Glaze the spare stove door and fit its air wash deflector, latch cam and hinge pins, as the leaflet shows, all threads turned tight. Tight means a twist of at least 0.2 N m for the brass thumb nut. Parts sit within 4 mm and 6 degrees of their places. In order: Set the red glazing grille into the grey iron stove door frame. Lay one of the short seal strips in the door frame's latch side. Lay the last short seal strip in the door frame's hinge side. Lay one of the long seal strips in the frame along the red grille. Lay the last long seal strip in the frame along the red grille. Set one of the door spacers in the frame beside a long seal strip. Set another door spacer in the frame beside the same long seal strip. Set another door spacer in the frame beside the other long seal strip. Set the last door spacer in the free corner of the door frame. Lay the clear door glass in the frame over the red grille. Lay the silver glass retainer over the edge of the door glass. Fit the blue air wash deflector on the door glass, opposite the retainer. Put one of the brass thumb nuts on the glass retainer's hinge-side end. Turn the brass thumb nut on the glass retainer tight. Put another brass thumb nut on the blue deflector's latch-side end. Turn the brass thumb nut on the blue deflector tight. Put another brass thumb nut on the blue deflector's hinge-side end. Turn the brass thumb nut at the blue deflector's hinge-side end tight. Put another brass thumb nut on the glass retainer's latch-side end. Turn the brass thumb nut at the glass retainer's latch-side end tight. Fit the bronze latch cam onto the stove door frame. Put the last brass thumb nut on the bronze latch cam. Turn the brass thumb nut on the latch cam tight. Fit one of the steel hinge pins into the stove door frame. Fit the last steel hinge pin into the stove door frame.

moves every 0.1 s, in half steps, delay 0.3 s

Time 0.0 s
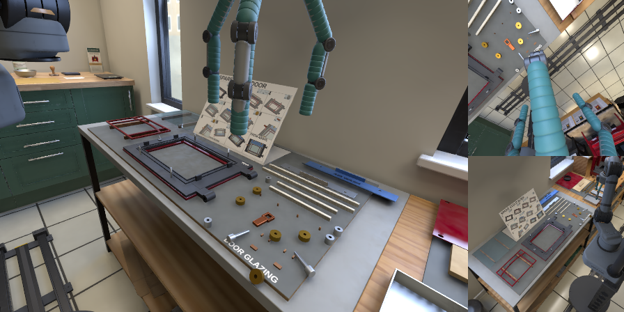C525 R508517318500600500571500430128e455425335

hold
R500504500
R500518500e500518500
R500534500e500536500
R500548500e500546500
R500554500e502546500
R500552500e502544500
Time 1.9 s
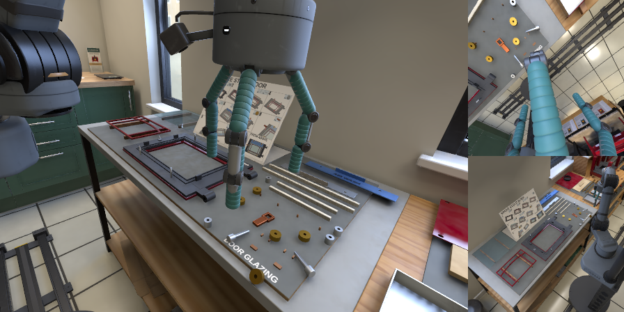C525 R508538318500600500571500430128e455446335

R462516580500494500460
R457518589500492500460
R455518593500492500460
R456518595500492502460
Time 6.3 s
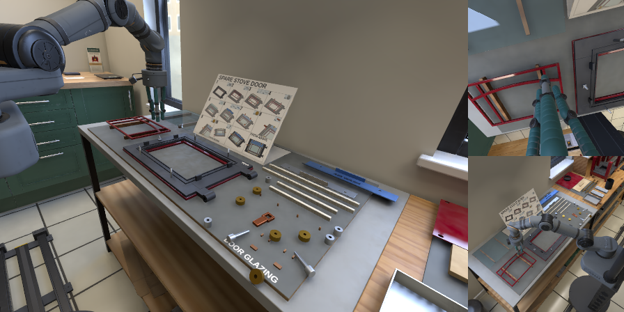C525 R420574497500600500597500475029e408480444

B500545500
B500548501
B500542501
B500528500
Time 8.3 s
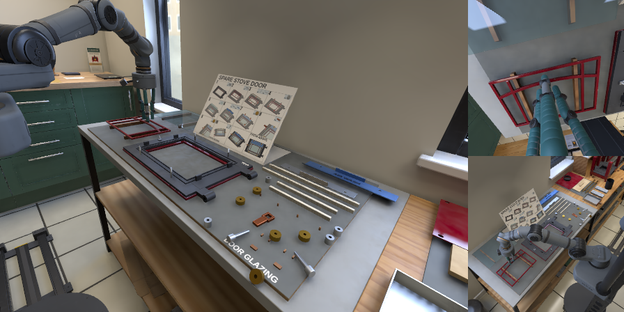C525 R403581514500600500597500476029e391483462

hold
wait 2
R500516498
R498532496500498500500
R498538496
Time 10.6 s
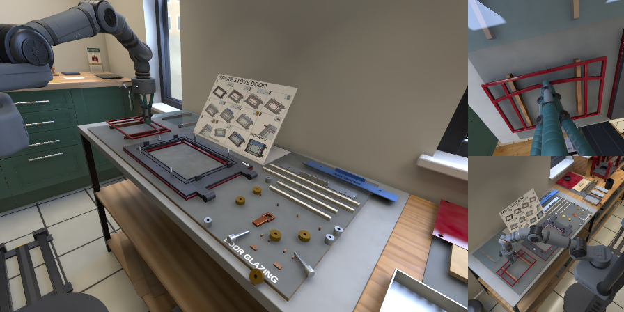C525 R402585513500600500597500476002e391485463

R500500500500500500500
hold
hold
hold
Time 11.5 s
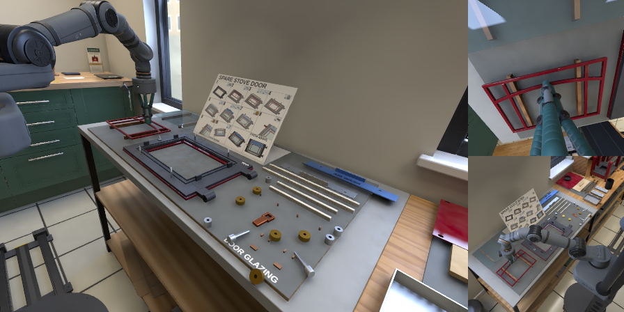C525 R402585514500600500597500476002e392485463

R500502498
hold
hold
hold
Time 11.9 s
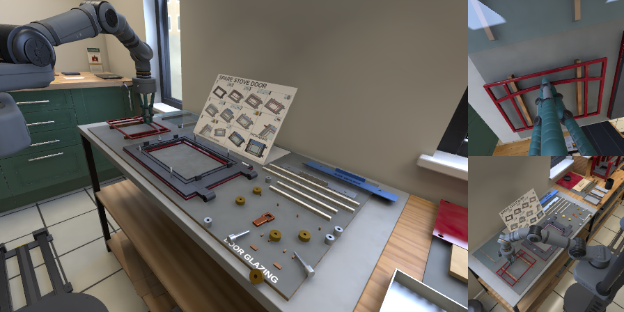C525 R402585514500600500597500476021e392485463

hold
hold
R500494498
R500478498
R500472500
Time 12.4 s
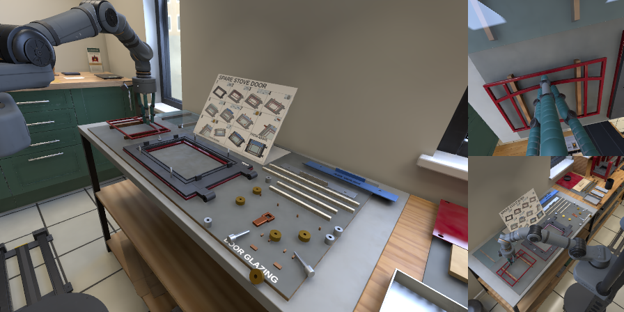C525 R402585514500600500597500476026e392484463

R500478498
R500486500
R500492500
hold
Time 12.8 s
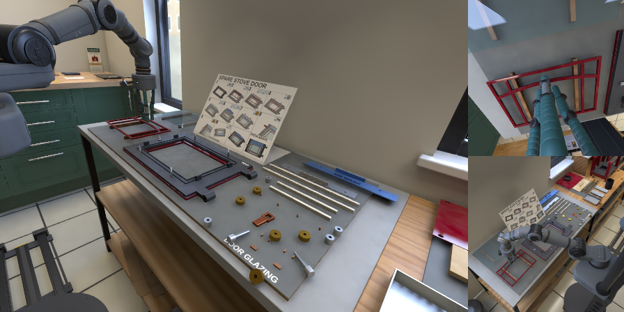C525 R403580514500600500597500476028e391482461

hold
R500500500
hold
hold
R502512498
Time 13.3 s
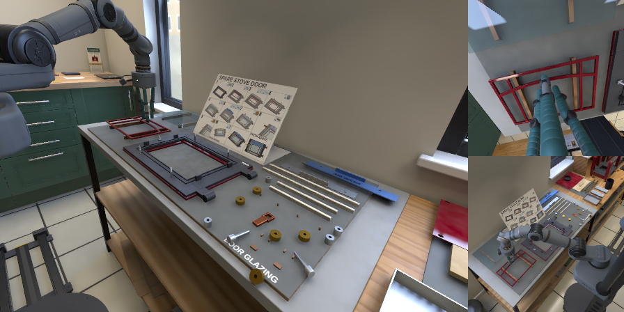C525 R403579514500600500597500476028e391481461

R506526497
R506536495
R506536497
R502532498
R500532496500500500472
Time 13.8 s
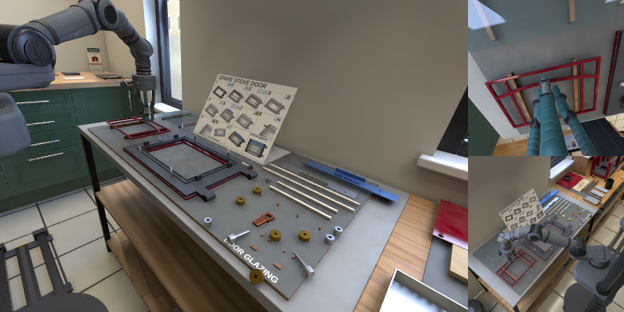C525 R403583513500600500597500476028e392483462

R500534496498500500500
hold
hold
hold
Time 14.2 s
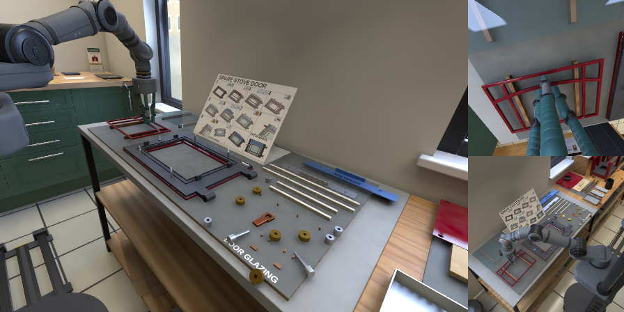C525 R404585513501600501597499476024e392484462

R501532506
R501530506
hold
hold
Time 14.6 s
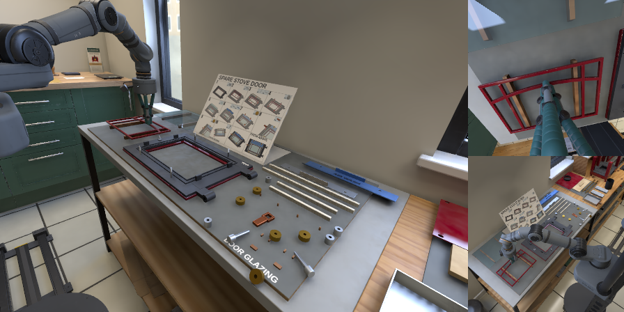C525 R404585512500600500597500476002e392484462

hold
hold
hold
R501506506
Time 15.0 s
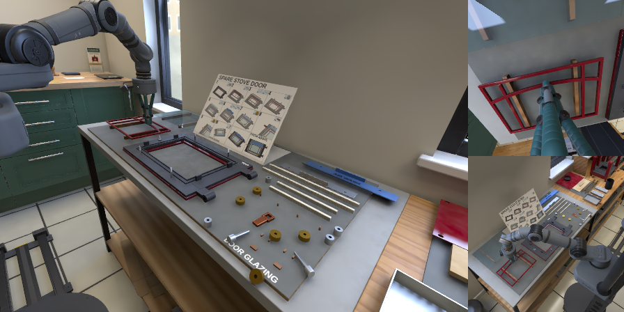C525 R404585512500600501597500476002e392484462

hold
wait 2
R500500500
hold
hold
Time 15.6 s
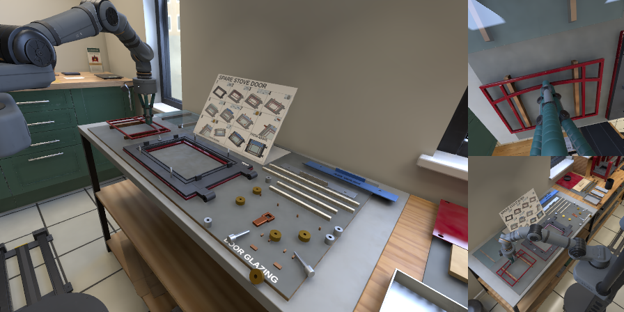C525 R404585513500600500597500476002e392484462

hold
hold
R500502502500500500526
hold
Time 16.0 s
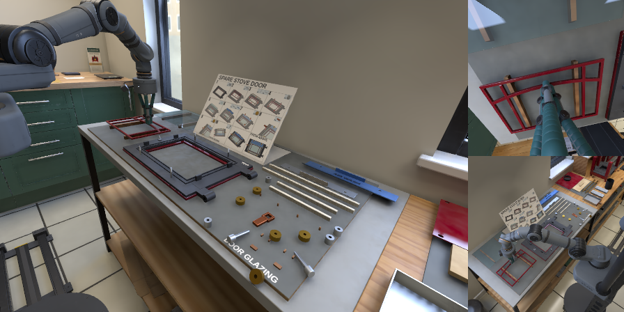C525 R404585513500600500597500476002e392484462

hold
hold
hold
hold
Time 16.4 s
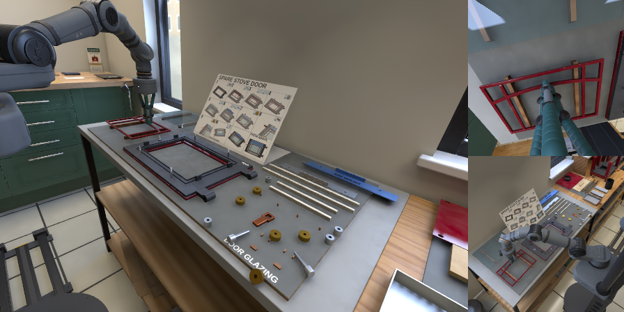C525 R404585513500600500597500476008e392484462

hold
hold
hold
hold
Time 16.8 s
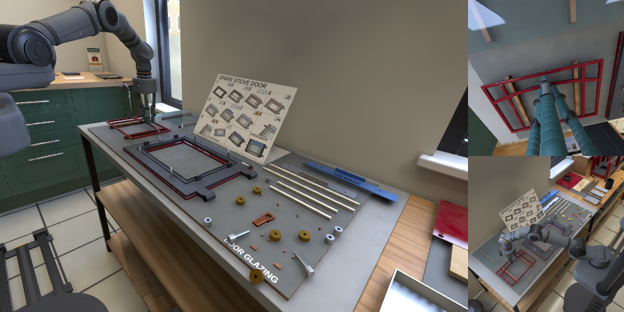C525 R404585513500600501597500476026e392484462

R498498498
R498482498
R500472500
R500474500
R500484500
R500492500
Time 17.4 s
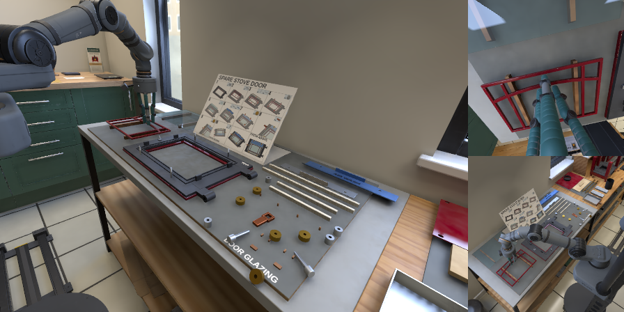C525 R404582513500600500597500476028e392481461

R500496500
hold
R500498500
hold
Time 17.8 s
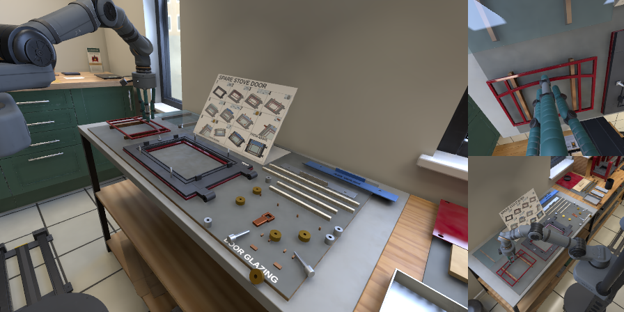C525 R404579513500600500597500476028e392480461

hold
hold
R502514500
R504528500
R504538500500502500500
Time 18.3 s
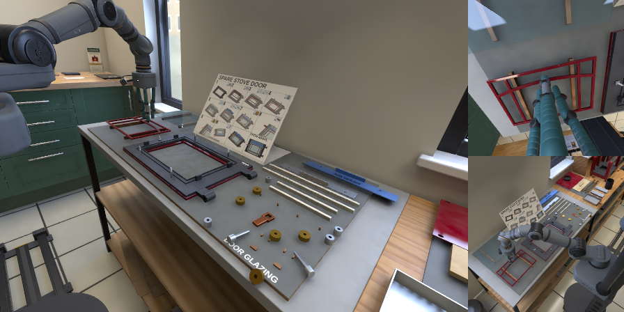C525 R404579513500600500597500476028e392480461

R504538498
R502534500
R500538498498500500490
R500540498496500502490
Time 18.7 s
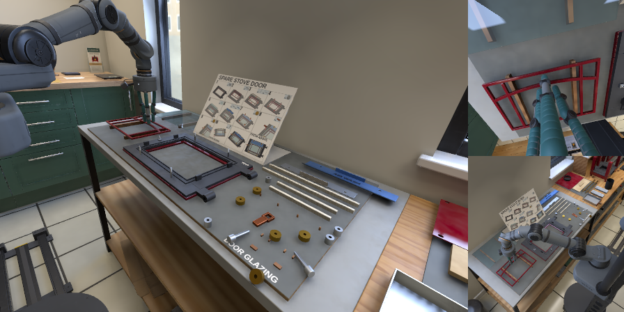C525 R404585513500600500597500476028e393483462

R500540498496500502490
R500540498498500502490
R500538502498500502491
R500538502498500500484
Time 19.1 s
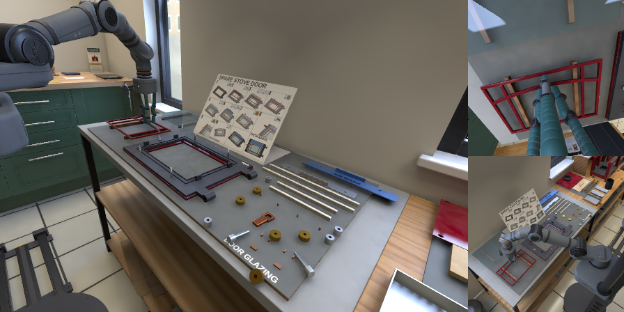C525 R404585512500600501597500475022e393485462

hold
R500536504
hold
hold
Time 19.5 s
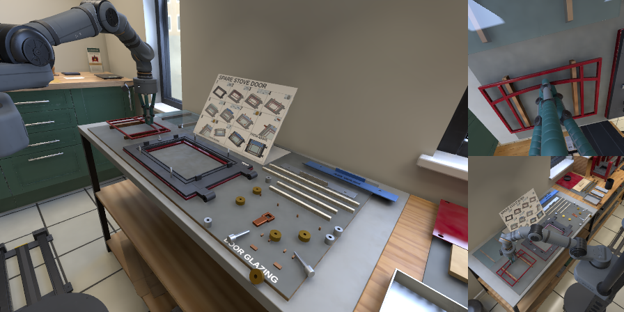C525 R404585512500600500597500475007e393485462

hold
hold
R503506506
hold
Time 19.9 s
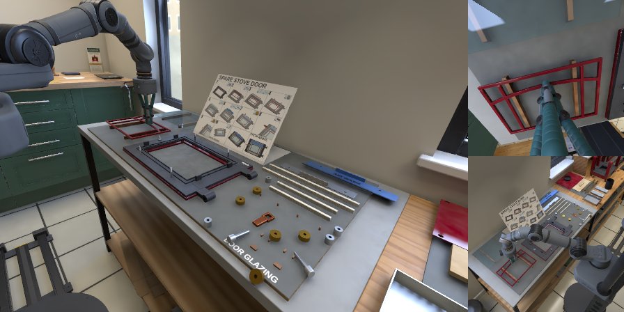C525 R404585512500600500597500475002e393485462

hold
hold
R500500500
hold
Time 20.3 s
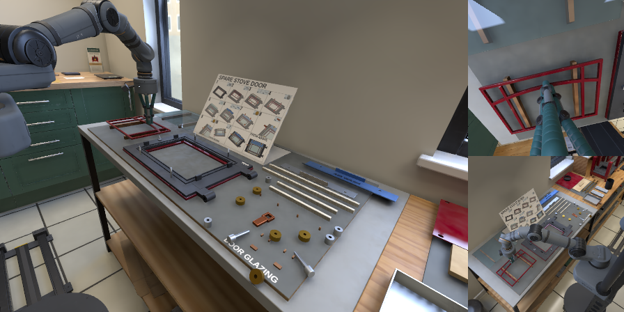C525 R404585513500600499597500475002e393484462

hold
hold
hold
R500500500500500500526
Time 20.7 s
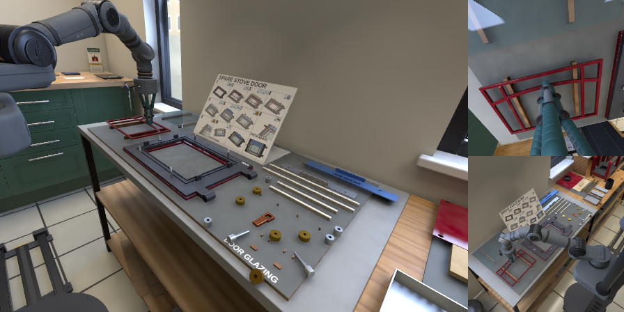C525 R404585513500600500597500475002e393484462

R500500500
hold
hold
hold
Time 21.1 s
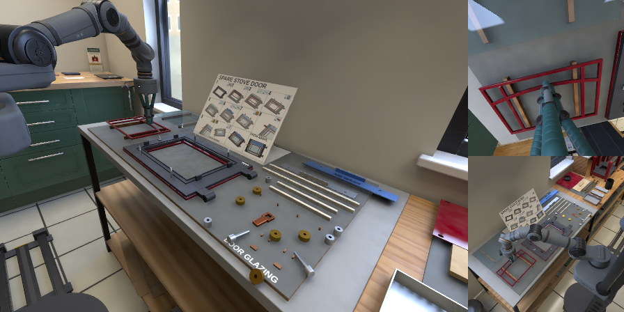C525 R404585513500600500597500475004e393484462

hold
hold
hold
R498506500
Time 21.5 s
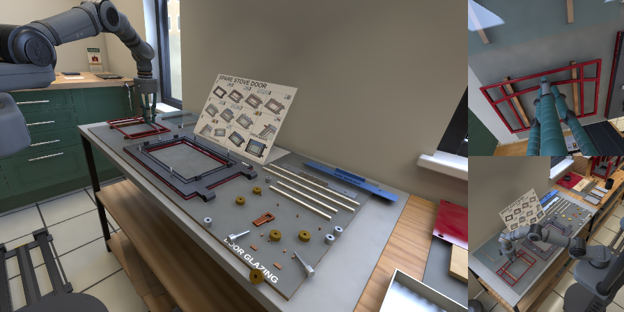C525 R405585513500600500597500475027e393484462

R498510500
R498502500
R498486500
R498476500
R500476498
R500484498
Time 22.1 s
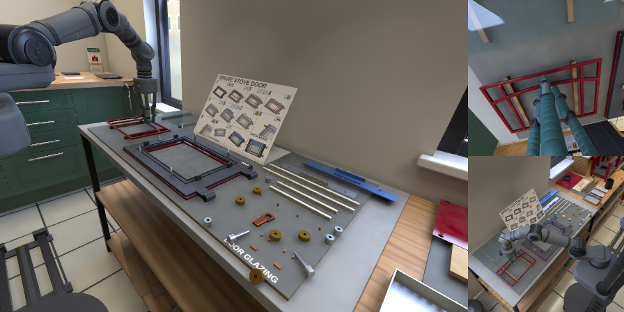C525 R404584513500600500597500475028e393483462

R502490500
R500496502
hold
R500500500
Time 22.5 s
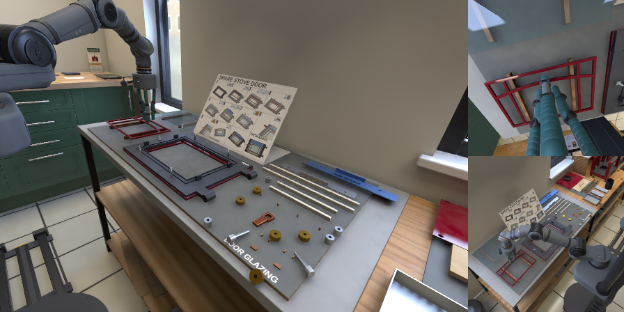C525 R404580512500600500597500475028e392481461

hold
hold
R500500500
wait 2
R500512500
R500526500
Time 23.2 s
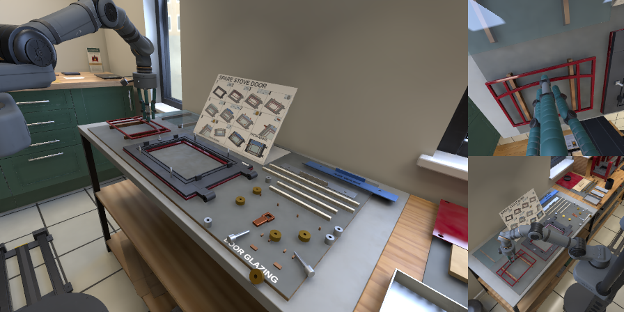C525 R404579512500600500597500475028e393481461

R500536500
R500536500502500502500
R500532500
R498538496498500500472
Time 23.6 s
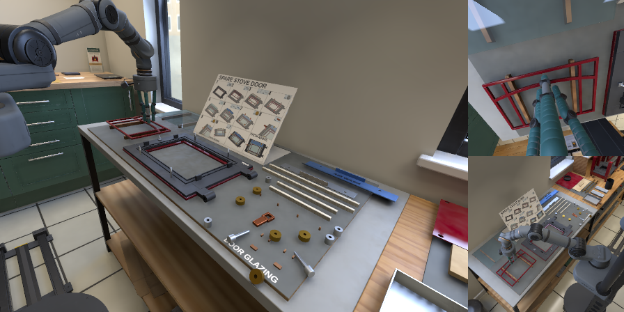C525 R404584512500600499597500475028e393483462

R496540498
hold
R498540498
hold
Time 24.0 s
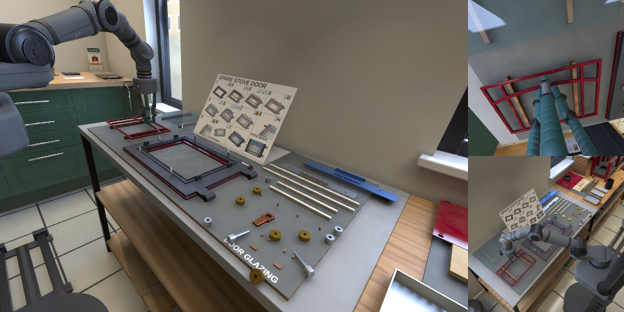C525 R404585513501600501597499475026e393484462

hold
hold
hold
hold
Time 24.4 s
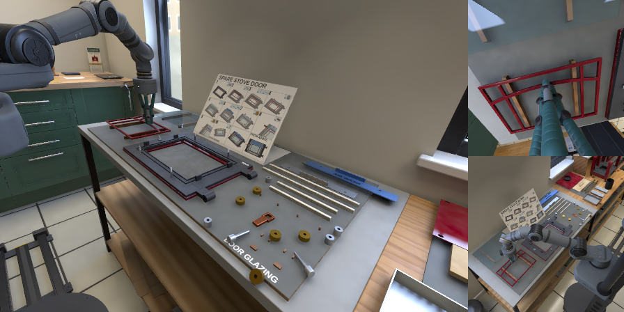C525 R404585512500600500597500475002e393485462

hold
hold
hold
R503506506
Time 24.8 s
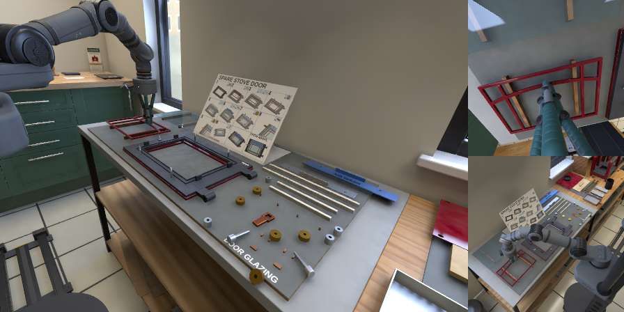C525 R404585512500600500597500475002e393484462

hold
hold
hold
R500500500
hold
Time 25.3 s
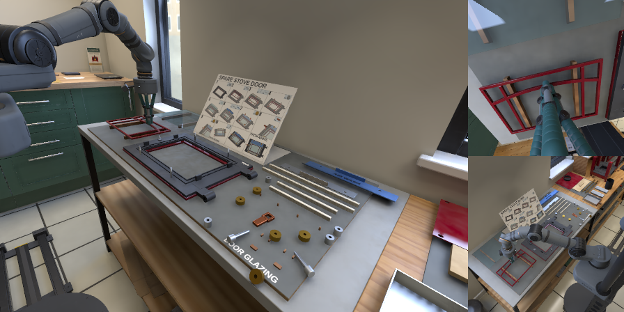C525 R404585513500600500597500475002e393484462

hold
hold
hold
R500500502500500500526
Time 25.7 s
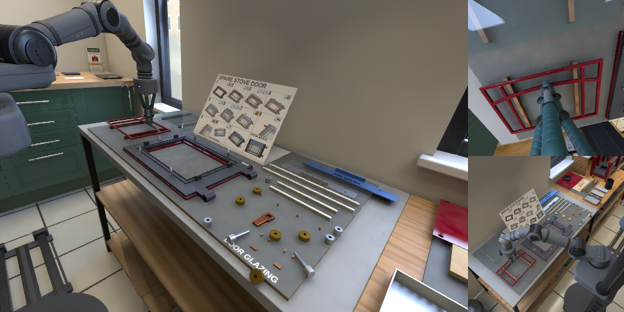C525 R404585513500600500597500475002e393484462

hold
hold
R500502500
hold
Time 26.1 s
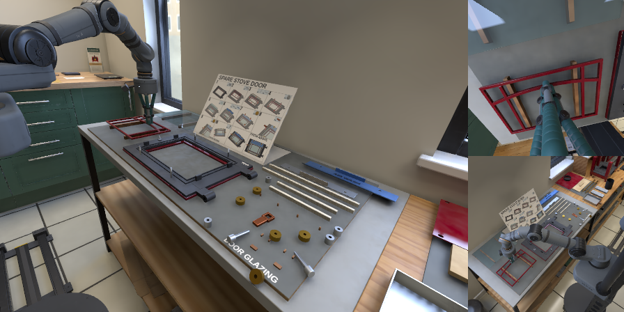C525 R404585513500600500597500475005e393484462

hold
hold
hold
R500506498
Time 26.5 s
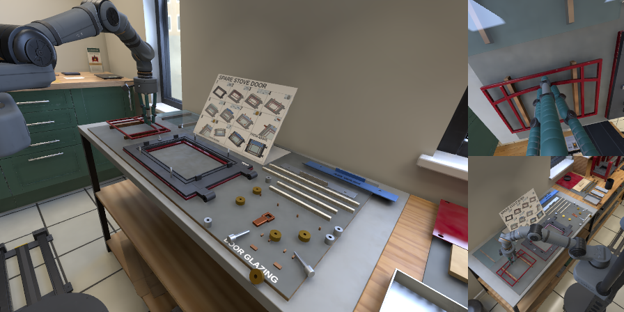C525 R404585513500600500597500475027e393484462

R498510496
R498502496
R498486496
R500476500
R500476500
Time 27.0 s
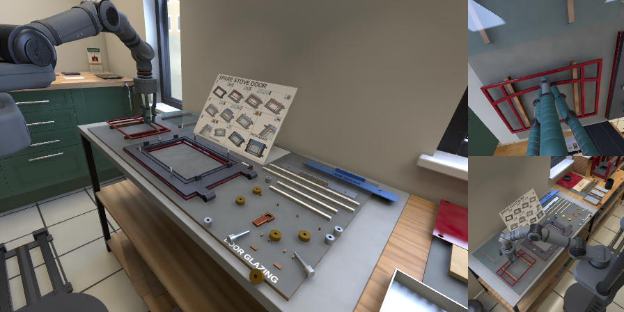C525 R404585512500600500597500475028e393483462

R500484500
R500490500
hold
hold
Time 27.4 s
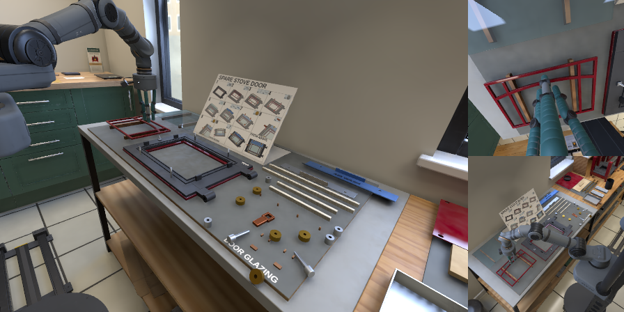C525 R404580512500600500597500475028e393481461

hold
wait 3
R500512500
R500526502
R500536502
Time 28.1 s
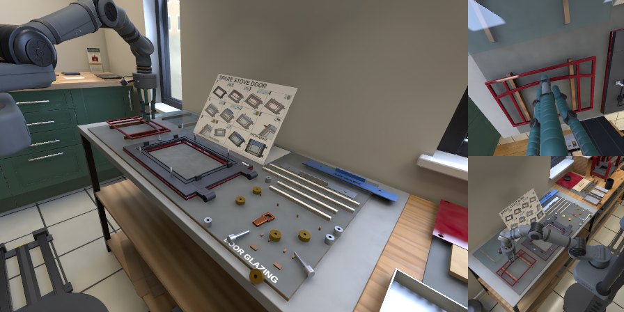C525 R404580512500600500597500475028e393481461

R498536502
R498532500502498500500
R498538498500498502490
R498540498498500502472
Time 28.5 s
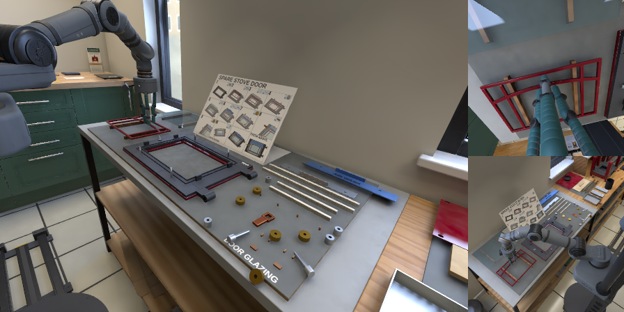C525 R405585513500600500597500475028e393484462

hold
hold
hold
hold
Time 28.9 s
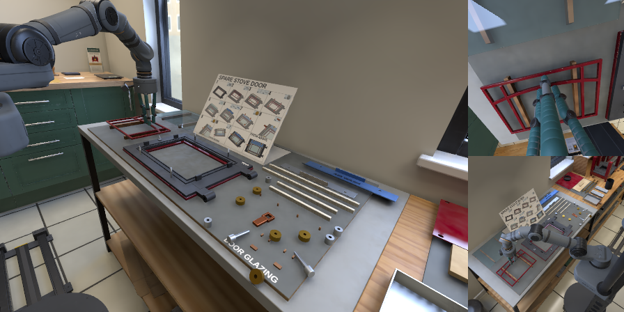C525 R405585512501600501597499475021e393484462

hold
hold
hold
hold
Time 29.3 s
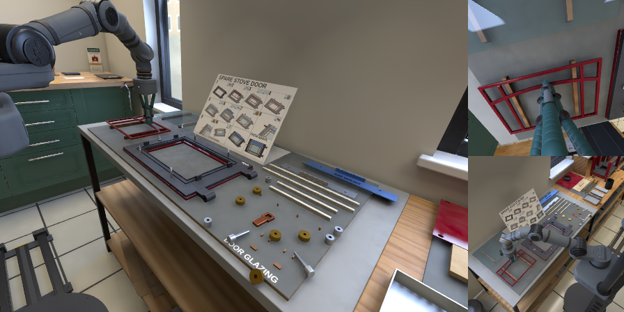C525 R404585512500600501597500475002e393484462

hold
hold
R501506506498500500500
hold
R503508506500500500500
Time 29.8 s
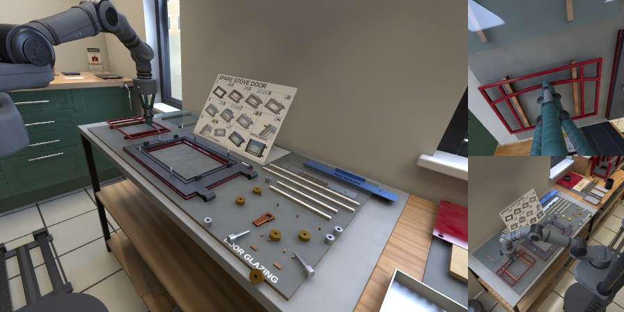C525 R404585512500600501597500475002e393484462

R500506500
R500500500
hold
hold
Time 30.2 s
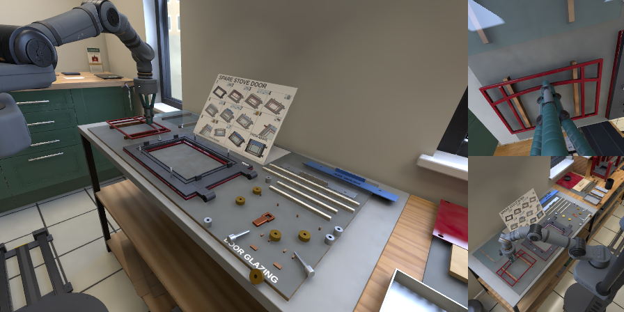C525 R404585513500600500597500475002e393484462

hold
hold
hold
R500500500500500500526
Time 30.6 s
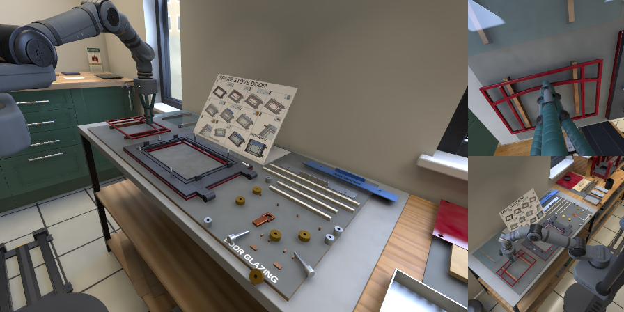C525 R404585513500600500597500475002e393484462

hold
hold
R500502500
hold
hold
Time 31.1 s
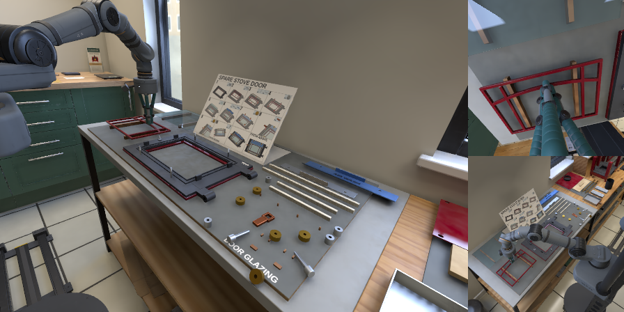C525 R404585513500600500597500475010e393484462

hold
R498508500500498500500
R498504498
R498490498
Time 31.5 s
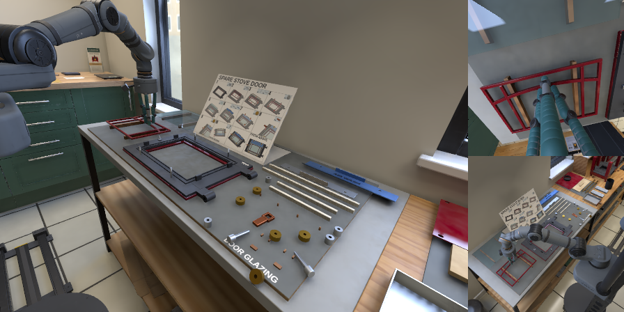C525 R404585513500600500597500475027e393484462

R498478500
R500474500
R500482500
R500490500
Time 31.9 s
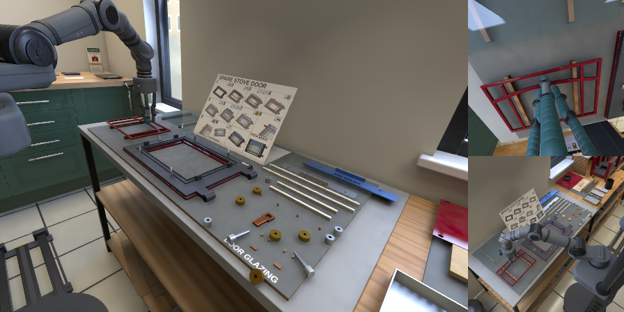C525 R404582513500600500597500476028e393482461

hold
R500498500
hold
hold
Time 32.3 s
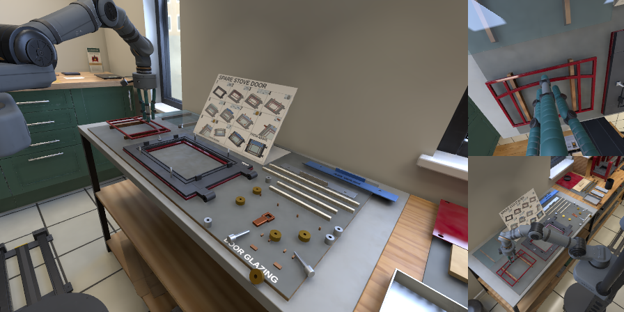C525 R404580513500600500597500476028e393480461

R500500500
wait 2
R496510500
R490522501
R490528503
R492530503
